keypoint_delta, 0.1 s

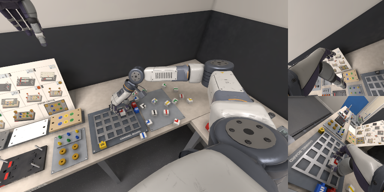R -118 509 386, 0 100 0, -91 0 -40, 24, tips 16 27 125, 24 66 125, 6 66 126, -10 42 57, -22 41 53. L -325 134 394, 0 100 0, 61 0 -79, 96, tips 15 12 123, 21 -106 124, 4 -106 125, -13 -107 122, -28 -104 102. Base. Camera 1429, 0 71 70, 100 0 0

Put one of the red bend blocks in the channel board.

R500504501486500493513500505t501508498i500496499m500496499r500500500l501500500 L500500500 B500500500
